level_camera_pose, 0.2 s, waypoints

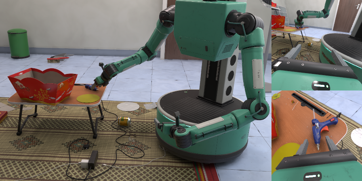R -265 666 1834, -55 70 45, 64 0 77, 63. L 169 656 1305, -25 7 97, 96 10 24, 110. Camera 968, 0 35 94, 100 -1 0
R434667708445570545564500577063 L542664576475507597596510524110

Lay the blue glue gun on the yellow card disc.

R432671710445570545563500577063
